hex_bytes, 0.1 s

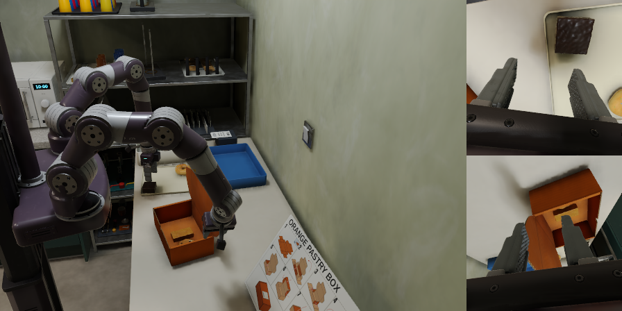R -52 801 937, -21 87 46, -96 -9 -27, 44. L -356 885 1425, 0 100 -1, 13 1 99, 67. Base. Camera 1803, 1 48 88, 100 -2 0

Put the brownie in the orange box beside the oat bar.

8008008008008008008968608A08CC8077F87664A4800800800
